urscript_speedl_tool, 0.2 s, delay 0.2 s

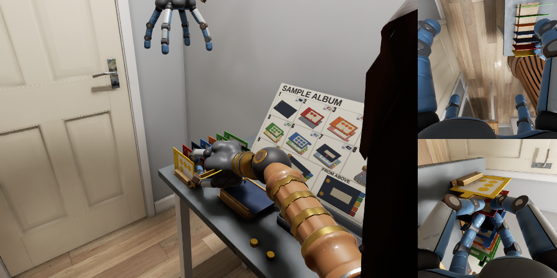R -19 414 668, -53 42 73, 40 -64 66, 21, tips 0 -21 179, 20 0 179, 0 20 179, -20 0 179. L -107 104 926, 0 100 0, 97 0 -23, 195, tips 0 110 179, 110 0 179, 0 -110 179, -110 0 179. Base. Camera 496, 0 45 89, 100 0 0

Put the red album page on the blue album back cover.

speedl(in_tool([0.000, 0.000, 0.000, 0.00, 0.00, 0.00]), a=5) # right
rq_move(243) # right
set_thumb([0.000, 0.013, 0.000]) # right
set_index([-0.013, 0.000, 0.001]) # right
set_middle([0.000, -0.013, 0.001]) # right
set_ring([0.011, 0.000, 0.001]) # right
speedl(in_tool([0.000, 0.000, 0.000, 0.00, 0.00, 0.00]), a=5) # left
rq_move(0) # left
set_thumb([0.000, 0.000, 0.000]) # left
set_index([0.000, 0.000, 0.000]) # left
set_middle([0.000, 0.000, 0.000]) # left
set_ring([0.000, 0.000, 0.000]) # left
set_base([0.000, 0.000, 0.00])
